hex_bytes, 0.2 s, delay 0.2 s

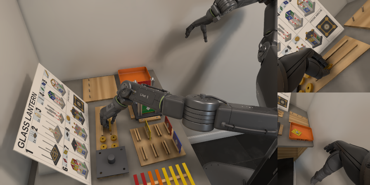R 283 445 961, 0 100 0, -85 0 53, 81, tips 13 -10 103, 18 89 104, 3 90 105, -11 90 102, -24 88 86. L -135 672 609, -2 100 -2, 99 2 16, 6, tips 13 -27 105, 18 -46 105, 4 -46 106, -10 -47 102, -23 -46 92. Base. Camera 695, -1 64 77, 100 1 0

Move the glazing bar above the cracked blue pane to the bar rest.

800800800800800800000800800800800800800800800800800800800800800800800800800800800800DA38028198058017D88037FF7D98038007F28008007F2800800800800
